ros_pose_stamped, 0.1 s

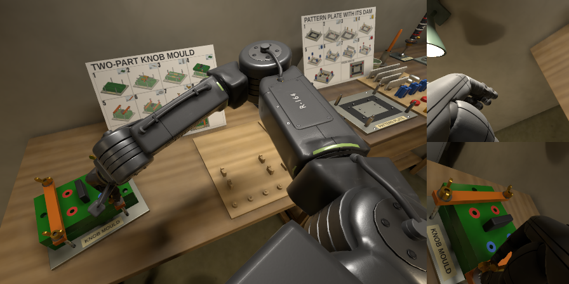R 444 -12 117, 0 -1 -100, 88 47 -1, 5, tips 14 27 105, 13 52 106, 6 37 56, -9 35 50, -18 34 46. L 476 343 345, 0 0 -100, -100 0 0, 81, tips 13 10 103, 18 -89 104, 3 -90 105, -11 -90 102, -24 -88 86. Base. Head -38 46. Camera 117 -49 535, 55 -43 -72, -62 -78 0
right_pose: {position: {x: 0.4443, y: -0.0116, z: 0.1167}, orientation: {x: 0.514, y: 0.858, z: -0.004, w: 0.001}}
right_gripper: {position: 0.0045}
right_thumb: {thumb_x: 0.0136, thumb_y: 0.0274, thumb_z: 0.1051}
right_index: {index_x: 0.0128, index_y: 0.0522, index_z: 0.1056}
right_middle: {middle_x: 0.0056, middle_y: 0.0369, middle_z: 0.0562}
right_ring: {ring_x: -0.0088, ring_y: 0.0353, ring_z: 0.0500}
right_little: {little_x: -0.0182, little_y: 0.0340, little_z: 0.0455}
left_pose: {position: {x: 0.4765, y: 0.3434, z: 0.3448}, orientation: {x: 0.707, y: -0.707, z: 0.000, w: 0.001}}
left_gripper: {position: 0.0806}
left_thumb: {thumb_x: 0.0126, thumb_y: 0.0103, thumb_z: 0.1033}
left_index: {index_x: 0.0177, index_y: -0.0890, index_z: 0.1043}
left_middle: {middle_x: 0.0034, middle_y: -0.0895, middle_z: 0.1052}
left_ring: {ring_x: -0.0106, ring_y: -0.0901, ring_z: 0.1021}
left_little: {little_x: -0.0237, little_y: -0.0879, little_z: 0.0857}
base: {forward: 0.0000, left: 0.0000, turn_left: 0.000}
head: {pan: -0.669, tilt: 0.797}

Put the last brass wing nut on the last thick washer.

right_pose: {position: {x: 0.4443, y: -0.0136, z: 0.1161}, orientation: {x: 0.514, y: 0.858, z: -0.004, w: 0.001}}
right_gripper: {position: 0.0000}
right_thumb: {thumb_x: 0.0133, thumb_y: 0.0331, thumb_z: 0.1036}
right_index: {index_x: 0.0137, index_y: 0.0463, index_z: 0.1040}
right_middle: {middle_x: 0.0055, middle_y: 0.0369, middle_z: 0.0565}
right_ring: {ring_x: -0.0089, ring_y: 0.0353, ring_z: 0.0501}
right_little: {little_x: -0.0173, little_y: 0.0338, little_z: 0.0450}
base: {forward: 0.0001, left: 0.0000, turn_left: 0.000}
